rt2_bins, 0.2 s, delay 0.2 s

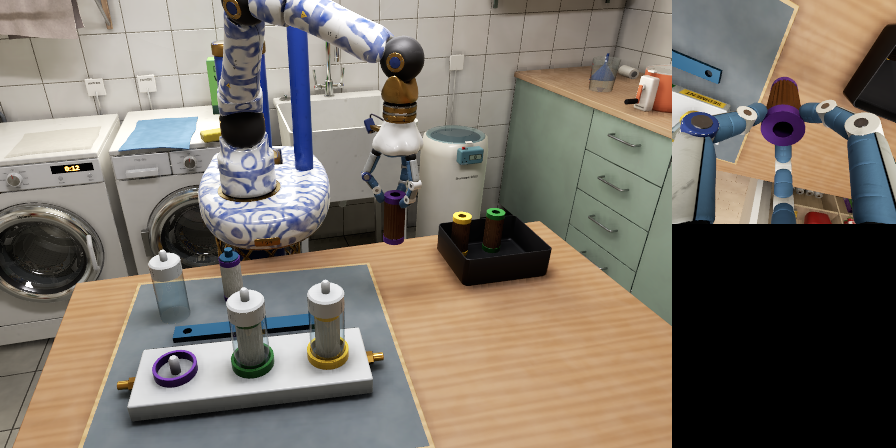R 416 293 1093, 1 -1 -100, 11 99 -1, 36, tips 0 -26 146, 22 12 145, -24 13 146. Base. Camera 1278 70 1507, -88 11 -47, 13 99 -2

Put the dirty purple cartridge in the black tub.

0 117 173 127 128 128 139 216 128 128 128 128 128 128 128 128 128 128 128 128
